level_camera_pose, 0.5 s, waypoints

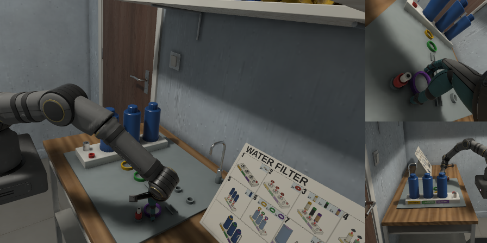R -27 584 629, 0 100 0, -14 0 99, 70, tips 13 -2 105, 20 80 105, 6 80 105. Base. Camera 608, 5 39 92, 99 -12 0
R493646407500600500486500599070t500500500i500500500m500500500 B500500500

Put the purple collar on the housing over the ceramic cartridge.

R493646407500600500486500599048t500511500i500487500m500489500
